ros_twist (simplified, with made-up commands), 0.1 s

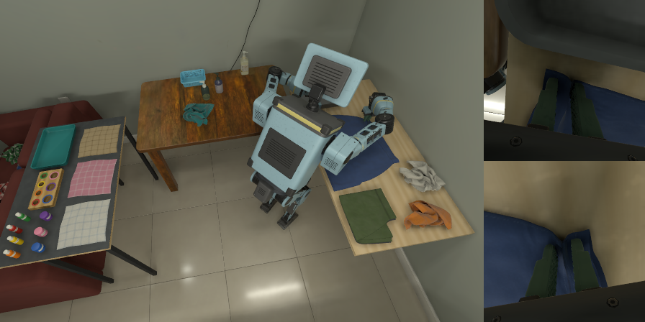R 667 -186 815, 1 0 -100, 79 -61 1, 17. L 434 141 815, 1 0 -100, 79 -61 0, 16. Base. Camera -828 -426 2207, 38 40 -83, 68 -73 -4

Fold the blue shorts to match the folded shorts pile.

right_twist: {linear: {x: -0.009, y: 0.007, z: 0.001}, angular: {x: 0.06, y: 0.05, z: -0.01}}
right_gripper: {position: 0.010}
left_twist: {linear: {x: 0.000, y: -0.006, z: 0.000}, angular: {x: -0.01, y: 0.04, z: 0.00}}
left_gripper: {position: 0.010}
cmd_vel: {linear: {x: 0.000, y: 0.000}, angular: {z: 0.00}}
